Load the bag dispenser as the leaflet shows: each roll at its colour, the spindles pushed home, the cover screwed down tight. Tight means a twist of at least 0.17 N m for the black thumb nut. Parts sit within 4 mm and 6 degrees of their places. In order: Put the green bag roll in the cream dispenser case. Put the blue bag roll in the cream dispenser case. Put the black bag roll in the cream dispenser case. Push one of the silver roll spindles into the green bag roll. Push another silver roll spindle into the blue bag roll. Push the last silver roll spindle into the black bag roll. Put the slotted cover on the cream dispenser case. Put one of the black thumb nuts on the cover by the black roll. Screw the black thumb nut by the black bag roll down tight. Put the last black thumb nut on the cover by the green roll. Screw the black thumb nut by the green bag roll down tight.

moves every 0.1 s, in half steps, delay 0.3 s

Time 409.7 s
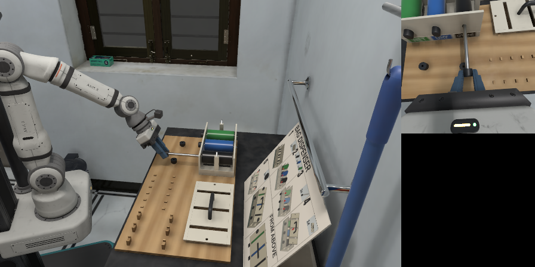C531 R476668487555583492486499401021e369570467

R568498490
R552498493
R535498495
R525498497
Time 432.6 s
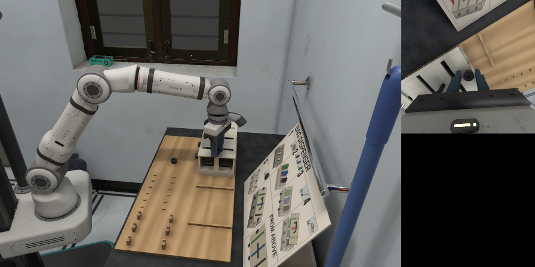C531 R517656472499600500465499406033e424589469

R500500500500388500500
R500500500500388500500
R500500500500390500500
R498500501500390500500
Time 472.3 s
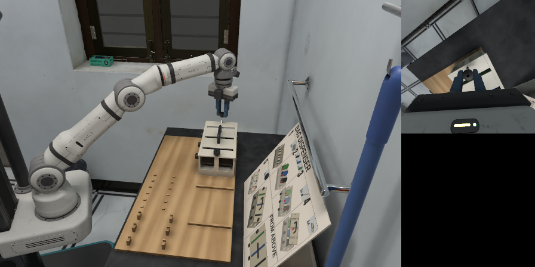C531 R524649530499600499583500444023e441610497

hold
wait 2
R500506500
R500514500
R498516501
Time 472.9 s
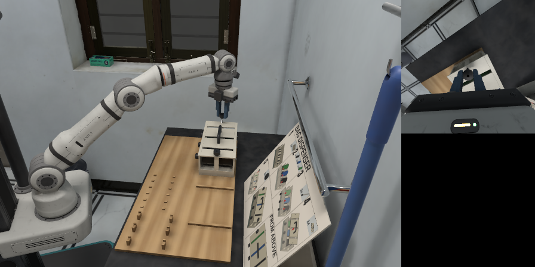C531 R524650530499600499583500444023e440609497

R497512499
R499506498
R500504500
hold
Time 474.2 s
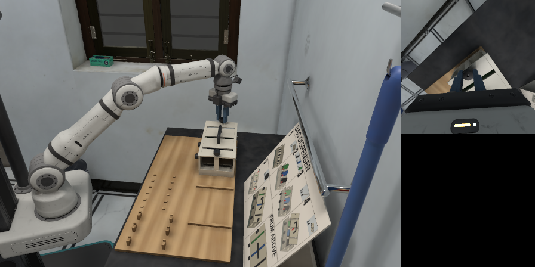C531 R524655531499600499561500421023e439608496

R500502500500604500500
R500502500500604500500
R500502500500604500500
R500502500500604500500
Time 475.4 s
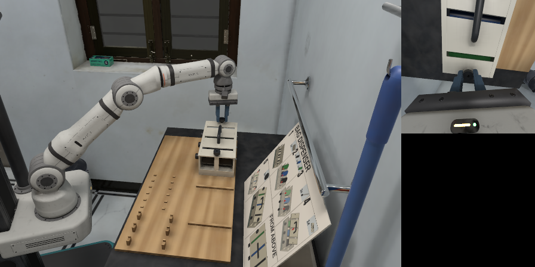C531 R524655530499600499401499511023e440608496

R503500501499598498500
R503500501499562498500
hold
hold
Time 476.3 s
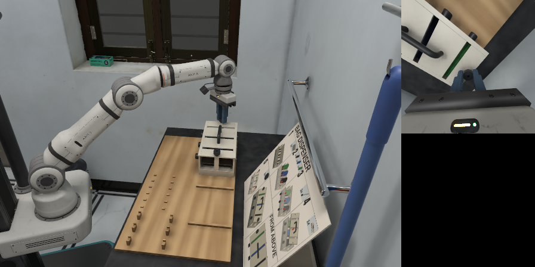C531 R524655530499600499444500583023e439608496

hold
hold
R499502498
R499504498
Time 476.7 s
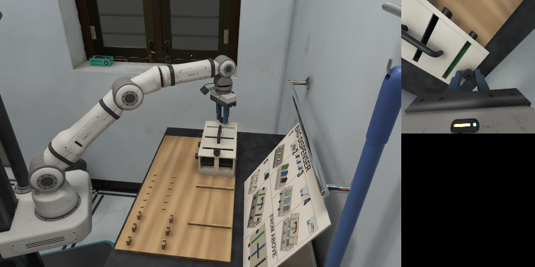C531 R524655531499600499444501583033e439608496

R500504500500476500500
R500502500500432500500
R500500500500400500500
R500498500500390500500
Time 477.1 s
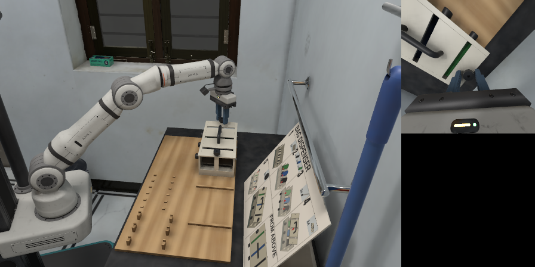C531 R524656530499600499438500578033e439608496

R500500500500388500500
R500500500500390500500
R500498500500390500500
R500498500500388500500
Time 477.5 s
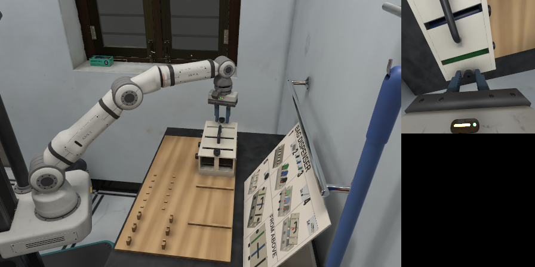C531 R524656530500600499401500511033e439608496

R500500500498388501500
R499500498498390501500
R498500501500390500500
R498498501500390500500
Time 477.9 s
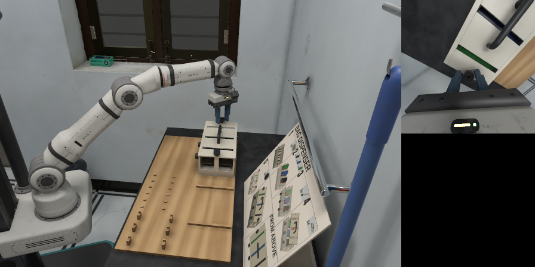C531 R525656530500600499425499434033e439608496

R500500500500390500500
R500500500500390500500
R499500498500388500500
R499498498500388500500
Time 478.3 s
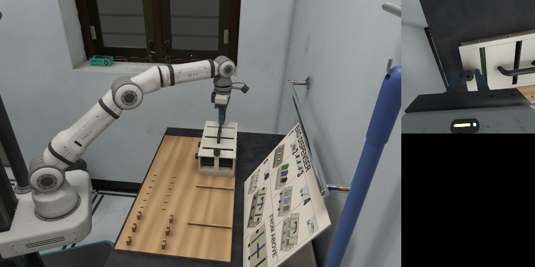C531 R524656531500600499499499400033e439608496

R500500500498390501500
R500500500498390501500
R498500501500390500500
R500498500500390500500
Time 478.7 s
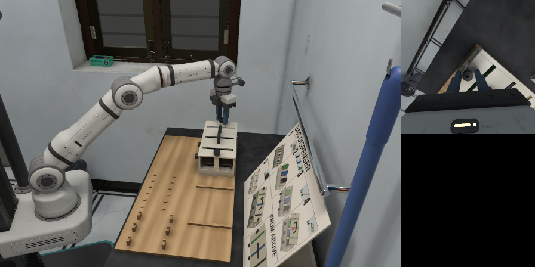C531 R524656530499600499580500440033e439608496

R500498500500388500500
R500500500500388500500
R499500498500390500500
R500500500500390500500
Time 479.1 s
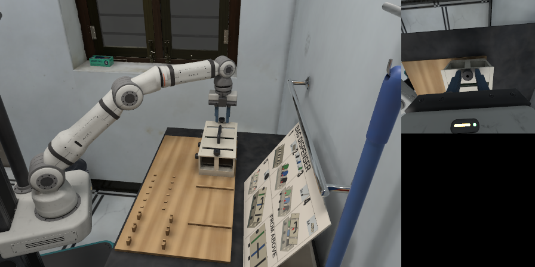C531 R525656530499600499600501509033e439608496

R500500500500390500500
R500498500500390500500
R500498500500388500500
R500500500500388500500
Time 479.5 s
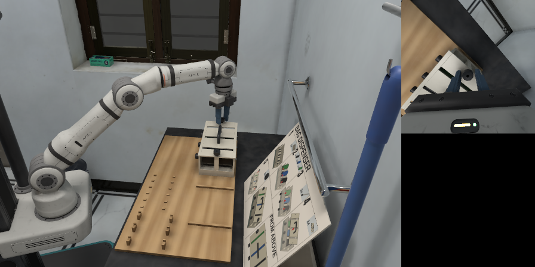C531 R525656530499600499560501580033e440608496

R498500501500414500500
R498498501500460500500
R500500500500490500500
hold
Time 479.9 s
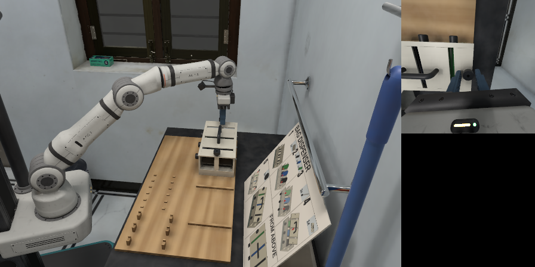C531 R524656530499600499488501599033e439608496

R499500498502500499484
hold
R500498500
hold
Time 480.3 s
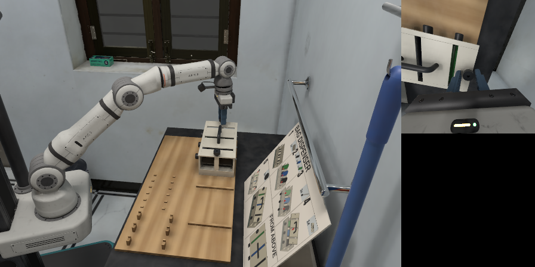C531 R524656530499600499483501599030e439608496

hold
R500498500500502500491
R500498500500526500500
R500498500500570500500
R500498500500600500500
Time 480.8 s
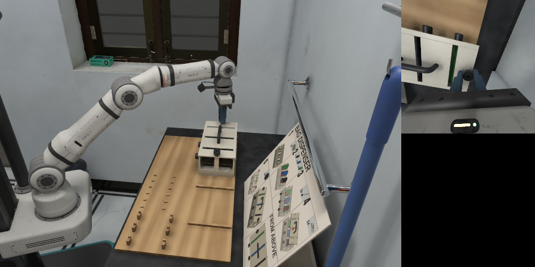C531 R524656530499600500484500599024e439608496

R500498500500608500500
R500498500500610500500
R500498500500612500500
R500498500500612500500
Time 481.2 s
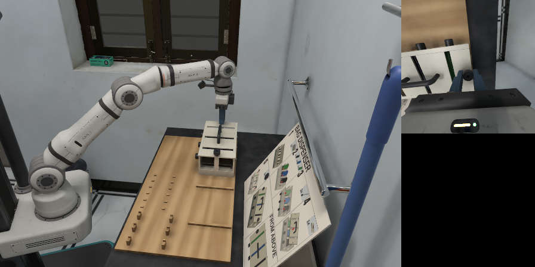C531 R524656530499600499537501593024e439608496

R500498500500610500500
R500498500500610500500
R503498501500610500500
R503498501500612500500
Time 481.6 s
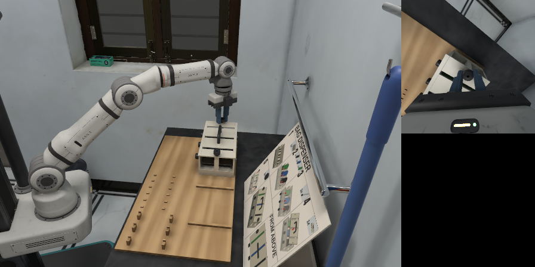C531 R524656530499600499594501534024e439608496

R503498501500612500500
R503498501502610499500
R503498501502610499500
R503498501500612500500
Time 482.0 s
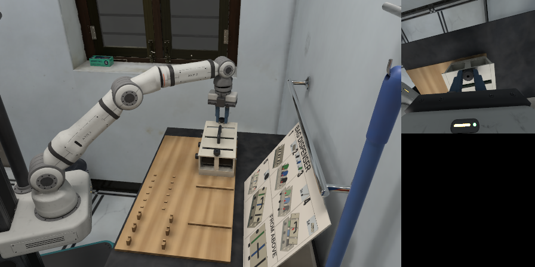C531 R524656530499600499588500453024e439608496

R503498501500612500500
R502498499499610498500
R504498498499610498500
R504498498501610497500
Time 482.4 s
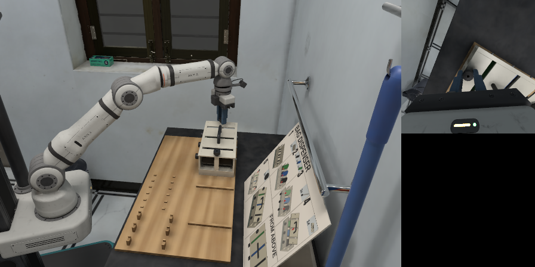C531 R524656530499600499525499403024e439608496

R504498498499612498500
R504498498500612500500
R504498498500610500500
R504498498499610498500
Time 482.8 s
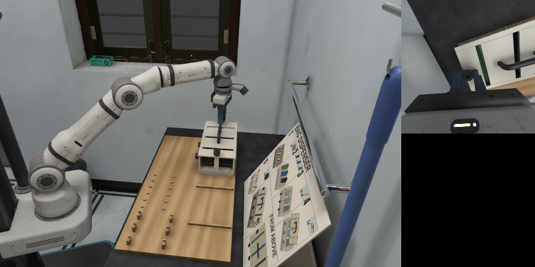C531 R524656531499600499445499416024e439608496

R502498499499612498500
R502498499499612498500
R501498497499610498500
R501496497499610498500
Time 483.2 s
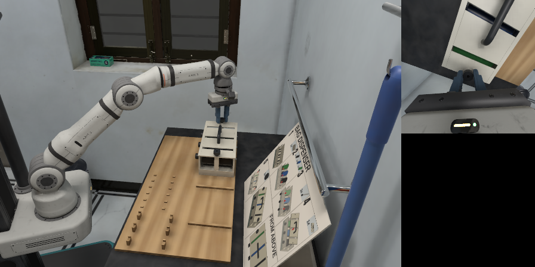C531 R524656531499600499401499485024e439608496

R501496497500612500500
R501496497500586500500
R501496497499542498500
hold
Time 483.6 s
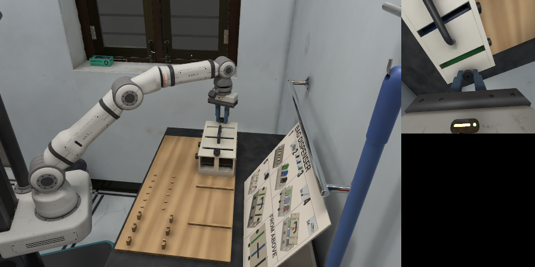C531 R524656531499600499430500571024e439608496

hold
R501496497500498500514
R501496497500498500509
R500498500
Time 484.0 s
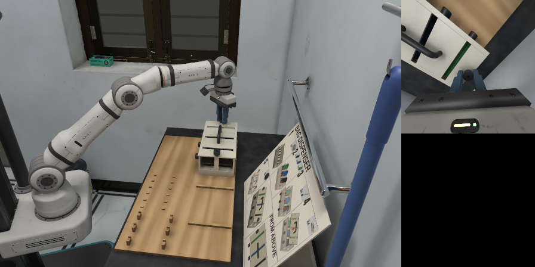C531 R524656531499600499444500583024e439608496

hold
hold
hold
R499500498500492500500
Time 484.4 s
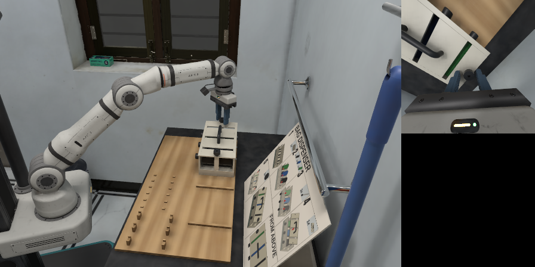C531 R524656530499600499444500583033e439608496

R499500498500454500500
R500498500500412500500
R500498500500394500500
R500500500500390500500
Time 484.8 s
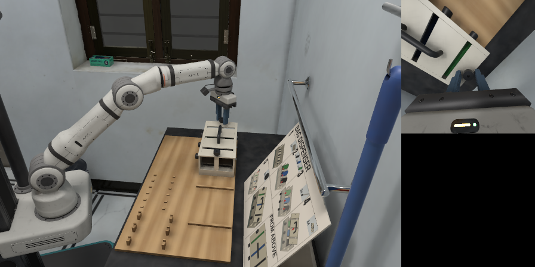C531 R524656530499600499432500573033e439608496

R500500500500390500500
R498500501500390500500
R498500501500388500500
R500498500500388500500
